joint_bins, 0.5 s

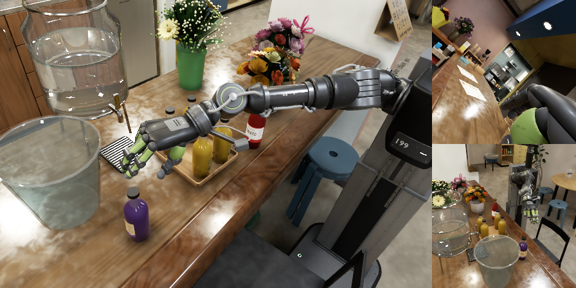R joints 116 -5 -59 50 -81 26 129, 745 -360 279, 52 -15 -84, 81 -24 54, 61, tips 16 11 114, 26 90 113, 6 88 114, -12 46 64, -26 44 58. Torso joints 828. Camera 986 -6 744, -58 -46 -68, -67 74 7

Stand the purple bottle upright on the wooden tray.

133 130 136 159 155 126 86 129 129 136 126 127 123 128 128 124 127 128 128 126 128 128 127 128
